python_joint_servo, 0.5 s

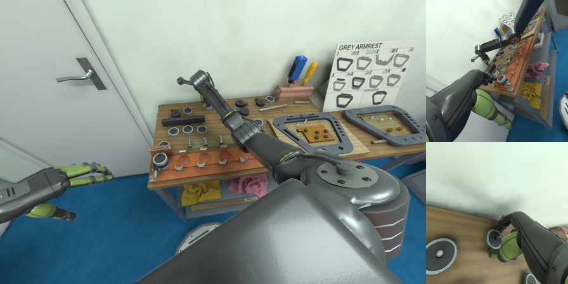R joints 53 15 -19 60 -5 -87 52, 660 -332 20, 0 -1 -100, 67 -75 0, 46, tips 15 17 124, 24 77 126, 6 78 126, -10 40 66, -21 39 59. L joints 51 84 -49 134 114 -44 -30, 335 171 156, 10 -29 -95, -33 89 -31, 96, tips 15 12 123, 21 -106 124, 4 -106 125, -13 -107 122, -28 -104 102. Torso joints 372. Base. Head -30 52. Camera 87 -37 513, 53 -31 -79, -50 -87 0
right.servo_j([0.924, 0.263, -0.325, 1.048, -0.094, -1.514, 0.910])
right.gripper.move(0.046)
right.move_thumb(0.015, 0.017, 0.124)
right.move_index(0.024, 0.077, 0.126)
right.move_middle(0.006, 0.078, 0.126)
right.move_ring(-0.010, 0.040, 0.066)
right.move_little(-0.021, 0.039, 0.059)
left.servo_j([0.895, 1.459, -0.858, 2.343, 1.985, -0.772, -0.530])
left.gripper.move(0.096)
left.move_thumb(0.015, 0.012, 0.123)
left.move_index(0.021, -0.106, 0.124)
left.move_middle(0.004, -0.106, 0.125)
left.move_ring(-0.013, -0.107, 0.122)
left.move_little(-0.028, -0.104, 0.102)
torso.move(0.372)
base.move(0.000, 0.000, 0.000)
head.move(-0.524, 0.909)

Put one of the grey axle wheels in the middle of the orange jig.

right.servo_j([0.925, 0.273, -0.316, 1.088, -0.076, -1.541, 0.884])
right.gripper.move(0.027)
right.move_thumb(0.020, 0.063, 0.107)
right.move_index(0.021, 0.053, 0.119)
right.move_middle(0.005, 0.054, 0.117)
right.move_ring(-0.010, 0.040, 0.060)
right.move_little(-0.020, 0.039, 0.055)
